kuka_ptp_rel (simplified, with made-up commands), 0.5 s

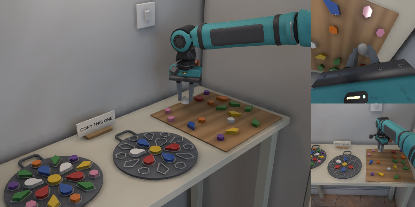R joints -14 14 88 0 78 75, 772 179 62, 0 -1 -100, 87 49 -1, 30. Camera -45 1062 597, 67 -61 -42, -68 -74 -2

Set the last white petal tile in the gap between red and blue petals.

PTP_REL {A1 -5.62, A2 -0.69, A3 0.95, A4 0.10, A5 -0.20, A6 -40.32}
GRIP(0.3)
